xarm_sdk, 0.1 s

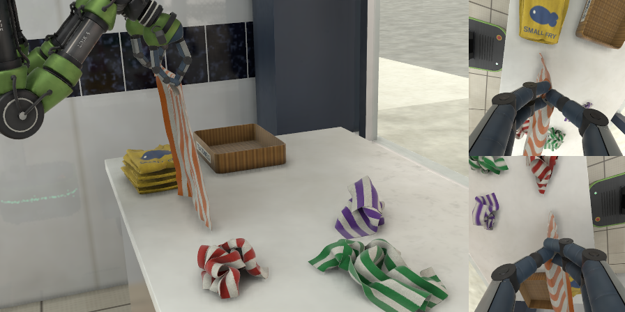R 455 -134 400, 21 0 -98, -96 17 -20, 0, tips 0 1 143, 12 4 143, -12 9 147. L 452 139 399, 20 0 -98, 96 18 20, 0, tips 0 7 145, 12 -4 146, -12 -5 147. Base. Camera 177 -1485 644, 27 91 -30, 95 -30 -5
right.set_servo_cartesian([454.5, -134.0, 400.1, -168.3, 2.3, -99.5])
right.set_gripper_position(0)
right.move_thumb(0.0, 0.5, 142.9)
right.move_index(11.5, 4.4, 143.2)
right.move_middle(-11.5, 9.3, 147.2)
left.set_servo_cartesian([451.6, 139.3, 399.3, 168.7, 2.1, 100.0])
left.set_gripper_position(0)
left.move_thumb(0.0, 7.2, 144.6)
left.move_index(11.5, -3.6, 146.2)
left.move_middle(-11.5, -5.0, 146.6)
base.move(0.0, 0.0, 0.0)

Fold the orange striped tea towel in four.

right.set_servo_cartesian([447.0, -134.0, 402.9, -168.0, 2.3, -99.5])
right.set_gripper_position(4)
right.move_thumb(0.0, 18.8, 131.3)
right.move_index(11.5, -4.6, 138.6)
right.move_middle(-11.5, -11.9, 136.6)
left.set_servo_cartesian([444.2, 139.2, 402.4, 168.4, 2.2, 99.9])
left.move_thumb(0.0, -15.9, 131.0)
left.move_index(11.5, 14.2, 136.3)
left.move_middle(-11.5, 13.6, 136.5)
base.move(-51.2, 0.0, 0.0)
